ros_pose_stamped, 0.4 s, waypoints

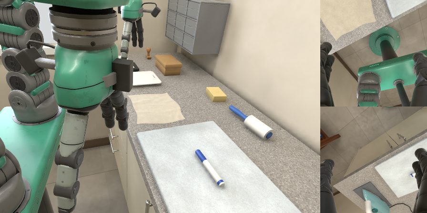R 352 -401 281, 0 0 -100, 36 93 0, 126, tips 0 -75 146, 12 74 147, -12 74 147. L 433 55 289, 0 0 -100, -36 -93 0, 126, tips 0 75 145, 12 -74 147, -12 -74 147. Camera 378 -620 487, 21 83 -52, 98 -19 8
right_pose: {position: {x: 0.3522, y: -0.4007, z: 0.2814}, orientation: {x: -0.183, y: -0.983, z: 0.000, w: 0.000}}
right_gripper: {position: 0.1261}
right_thumb: {thumb_x: 0.0000, thumb_y: -0.0749, thumb_z: 0.1456}
right_index: {index_x: 0.0115, index_y: 0.0736, index_z: 0.1468}
right_middle: {middle_x: -0.0115, middle_y: 0.0736, middle_z: 0.1468}
left_pose: {position: {x: 0.4329, y: 0.0547, z: 0.2889}, orientation: {x: 0.983, y: -0.183, z: 0.000, w: 0.000}}
left_gripper: {position: 0.1261}
left_thumb: {thumb_x: 0.0000, thumb_y: 0.0751, thumb_z: 0.1454}
left_index: {index_x: 0.0115, index_y: -0.0741, index_z: 0.1465}
left_middle: {middle_x: -0.0115, middle_y: -0.0741, middle_z: 0.1465}

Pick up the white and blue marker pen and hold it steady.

right_pose: {position: {x: 0.3634, y: -0.3949, z: 0.2762}, orientation: {x: -0.205, y: -0.979, z: 0.000, w: 0.001}}
right_gripper: {position: 0.1123}
right_thumb: {thumb_x: 0.0000, thumb_y: -0.0629, thumb_z: 0.1456}
right_index: {index_x: 0.0115, index_y: 0.0626, index_z: 0.1468}
right_middle: {middle_x: -0.0115, middle_y: 0.0626, middle_z: 0.1468}
left_pose: {position: {x: 0.4399, y: 0.0505, z: 0.2844}, orientation: {x: 0.979, y: -0.205, z: 0.001, w: 0.000}}
left_gripper: {position: 0.1120}
left_thumb: {thumb_x: 0.0000, thumb_y: 0.0629, thumb_z: 0.1455}
left_index: {index_x: 0.0115, index_y: -0.0618, index_z: 0.1466}
left_middle: {middle_x: -0.0115, middle_y: -0.0618, middle_z: 0.1466}
